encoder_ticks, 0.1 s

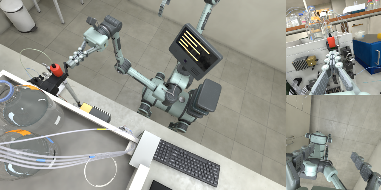R joints -5 146 49 86 -29 115 -140, 356 -215 1262, 0 0 -100, 0 -100 0, 116. L joints 96 -5 6 81 92 85 3, 494 460 1445, 12 99 0, 99 -12 0, 0. Torso joints 293. Camera 183 680 1974, 5 -40 -92, -89 -43 14
1989,3707,2603,3022,1720,3357,451,116,3143,1997,2115,2966,3091,3013,2081,0,293

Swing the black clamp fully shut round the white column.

1989,3708,2604,3018,1720,3360,450,116,3148,2016,2105,2921,3089,3014,2124,0,291
